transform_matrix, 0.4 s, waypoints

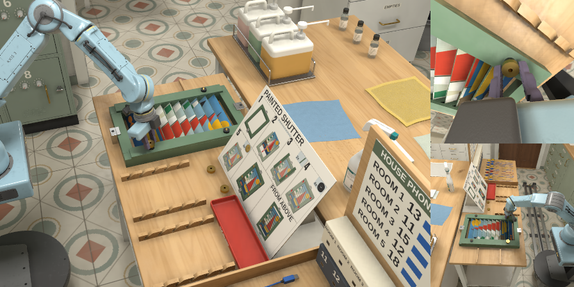R 580 -138 907, 13 -15 -98, -75 -66 0, 26. Base. Camera 329 -1312 1968, 28 69 -67, 93 -36 2
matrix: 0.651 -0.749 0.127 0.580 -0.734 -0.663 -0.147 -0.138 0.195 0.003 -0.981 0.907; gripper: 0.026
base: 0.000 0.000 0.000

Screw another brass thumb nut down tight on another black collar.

matrix: 0.531 -0.841 0.103 0.581 -0.825 -0.541 -0.165 -0.138 0.195 0.003 -0.981 0.907; gripper: 0.000
base: 0.000 0.000 0.001
